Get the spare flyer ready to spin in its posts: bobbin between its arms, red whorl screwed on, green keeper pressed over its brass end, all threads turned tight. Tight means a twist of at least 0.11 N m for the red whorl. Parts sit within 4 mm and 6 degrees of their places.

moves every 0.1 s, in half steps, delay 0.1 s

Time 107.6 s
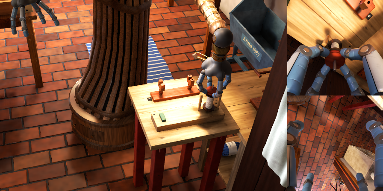C541 R380746644526592470487472405196t500390679i609500679m500609679r391500679e388719759 L588787586500600499481501598044t500532678i533499677m500468678r469500678e561695685

L500514504500510500500
L500514504500522500500
L500514504500540500500
L500514504500554500500
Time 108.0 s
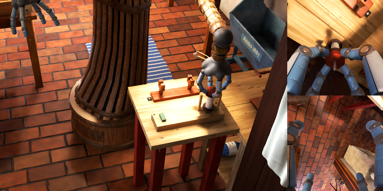C541 R380746644526592470487472405196t500390679i609500679m500609679r391500679e388719759 L588787586500600500488500599044t500532678i532498677m498468678r468501678e562695685

L502514504500540500500
hold
hold
L501506502
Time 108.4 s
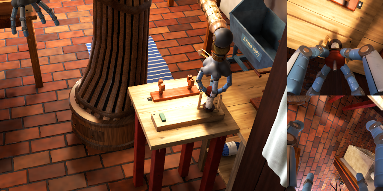C541 R380746644526592470487472405196t500390679i609500679m500609679r391500679e388719759 L588787587500600500513500599044t500532678i532498677m498468677r468501678e564693685

L499498503
L502496504
hold
L500498504
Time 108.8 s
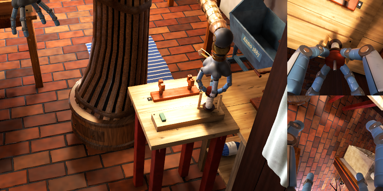C541 R380746644526592470487472405196t500390679i609500679m500609679r391500679e388719759 L588787586500600500514500599044t500532678i532499678m499468678r469500678e564693686

hold
hold
Li466499480m499534480
Lt500478489i469499482m499531485r532501482
